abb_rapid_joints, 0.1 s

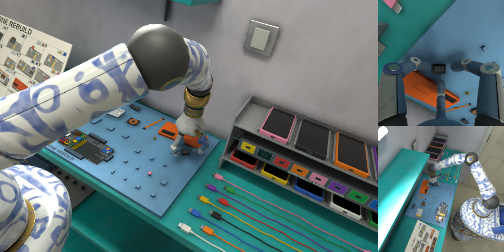R joints 47 56 46 87 -45 58 -97, 564 -158 828, -1 0 -100, -33 94 1, 42, tips 0 -29 133, 25 15 133, -25 15 133. Torso joints 503. Base. Camera -34 -390 1375, 76 30 -57, 47 -87 17
MoveAbsJ [46.7,55.9,46.5,86.8,-45.1,57.8,-97.1], vmax, fine, tool0;
g_MoveTo 42.4;
Set_thumb [0.0,-29.3,132.8];
Set_index [25.0,14.8,133.0];
Set_middle [-25.3,14.7,132.9];
Set_torso [503.3];
Set_base [0.0,0.0,0.0];

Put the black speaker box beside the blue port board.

MoveAbsJ [46.3,56.1,46.1,86.2,-45.3,57.8,-97.0], vmax, fine, tool0;
g_MoveTo 42.5;
Set_thumb [0.0,-29.2,132.8];
Set_index [25.1,15.2,132.9];
Set_middle [-24.9,14.5,132.9];
Set_base [-0.1,0.1,0.0];
